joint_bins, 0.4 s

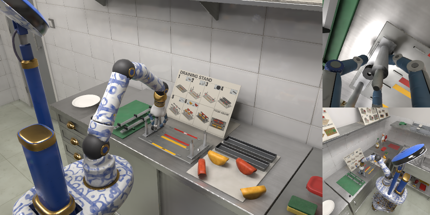R joints -8 33 0 99 15 48 87, 536 110 937, 0 20 -98, 1 -98 -20, 39, tips 0 -26 146, 22 13 146, -25 18 148. Torso joints 549. Base. Camera -476 -898 1816, 64 61 -47, 67 -74 -4

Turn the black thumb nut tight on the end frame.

127 108 130 163 131 113 125 63 128 125 128 128 128 128 129 126 127 128 128 128 128
